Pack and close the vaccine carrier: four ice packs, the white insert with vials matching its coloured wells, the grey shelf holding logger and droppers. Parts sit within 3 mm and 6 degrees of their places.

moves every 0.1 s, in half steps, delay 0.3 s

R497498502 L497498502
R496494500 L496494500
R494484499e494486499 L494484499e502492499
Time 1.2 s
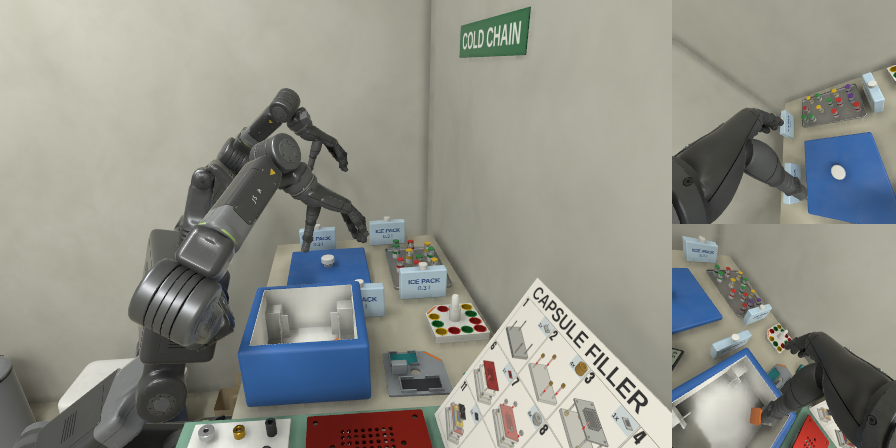C522 R494587446500600500591500541096t515488623i521606624m504606625r487607622l472604602e440574373 L492575547500600500409500459096t515512623i521394624m504394625r487393622l472396602e417567581

R492472498501500497500e491472496 L492472498501500497500e501482497
R492462498e486456497 L490460499e495470496
R493458500e486446497 L491456501e493462493
R497450502e486438499 L496448500e493454488
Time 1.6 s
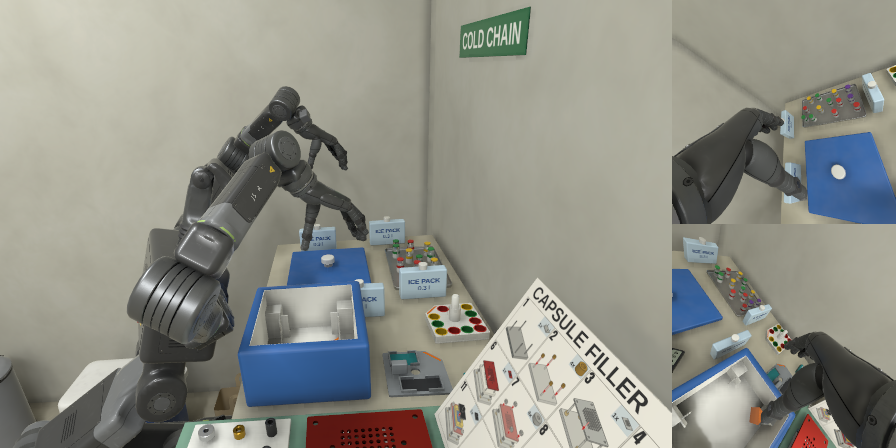C522 R494585446500600500591500541096t515488623i521606624m504606625r487607622l472604602e440574373 L491573547500600500409500459096t515512623i521394624m504394625r487393622l472396602e417566581

R497444502e487436501 L497444499e495452484
R498446501e487438501 L498448501e494454487
R498452501e487442498 L498454501e492456491
R498456501e487444498 L497458502e490456492
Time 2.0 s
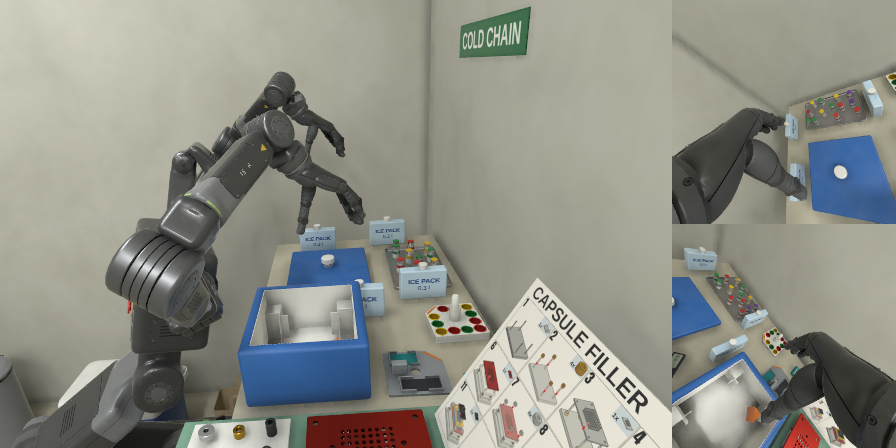C522 R493575445501600500591499541096t515488623i521606624m504606625r487607622l472604602e437563372 L490562547501600500409501459096t515512623i521394624m504394625r487393622l472396602e415558579

R497458502e489446497 L497458502e492458491
R497456502e490446499 L498456501e492458491
R498454501e490446499 L498454501e493456488
R498454501e490446499 L499456503e492456491
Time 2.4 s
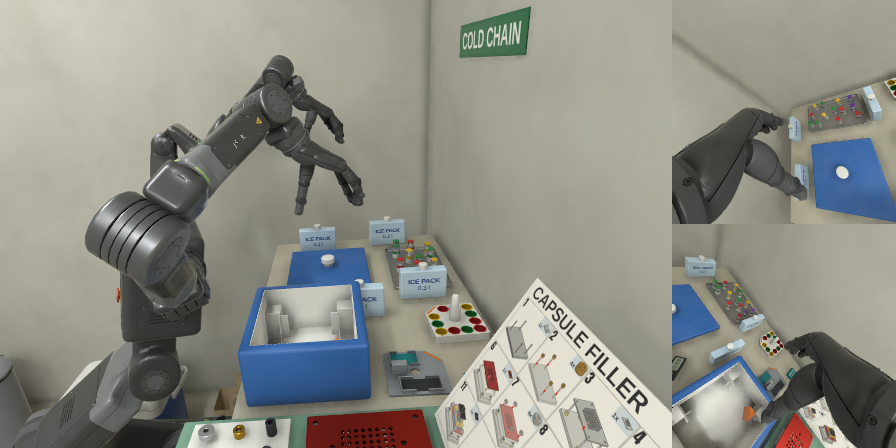C522 R493565445501600500591499541096t515488623i521606624m504606625r487607622l472604602e434550373 L490553547501600500409501459096t515512623i521394624m504394625r487393622l472396602e414548576

R498454501e490446499 L498456504e492456491
R497458502e493448500 L497458502e493458493
R498456504e493448500 L498456501e492458491
R499454503e494448501 L499456503e494456490
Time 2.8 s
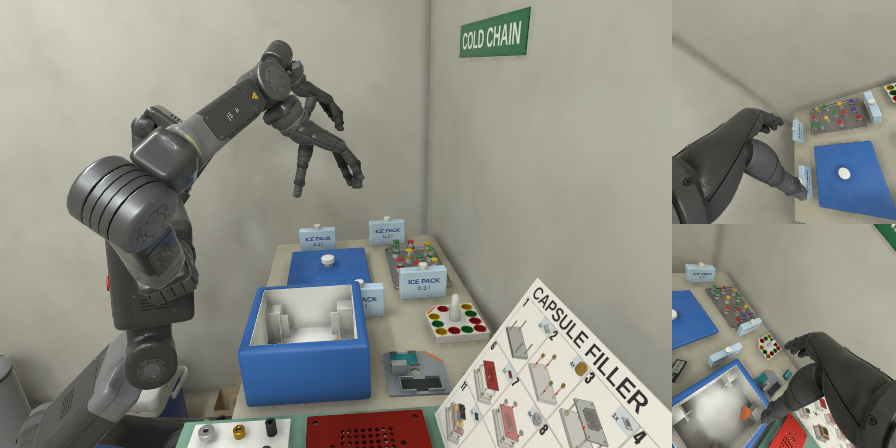C522 R493556445501600501591499541096t515488623i521606624m504606625r487607622l472604602e432538373 L490543547501600500409501459096t515512623i521394624m504394625r487393622l472396602e412539574

R499456503e494450501 L499458503e495458491
R499458503e496452500 L499460503e496460493
R499458503e496452500 L499460503e495458491
R499458503e496452500 L499460503e496460493
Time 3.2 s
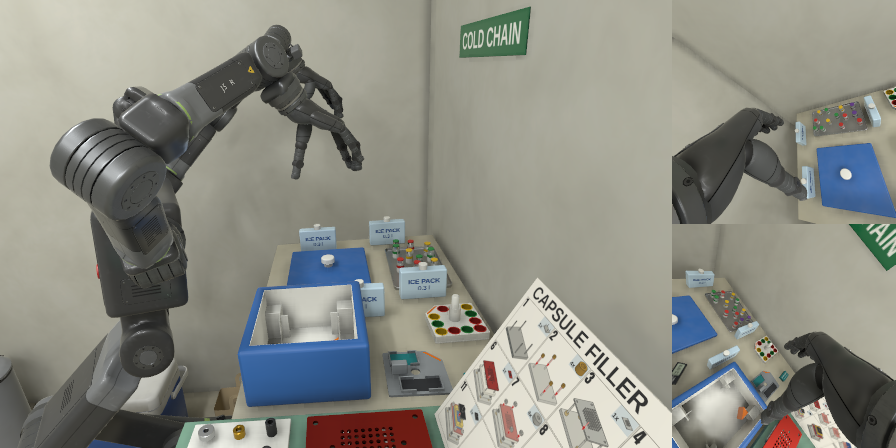C522 R493547445501600500591499541096t515488623i521606624m504606625r487607622l472604602e430527373 L490534547501600500409501459096t515512623i521394624m504394625r487393622l472396602e411529572

R499458503e497452502 L499458503e498460492
R499458503e497452502 L500458504e498458492
R499458503e498452501 L500460504e498458492
R499456503e499452503 L499458503e498458492
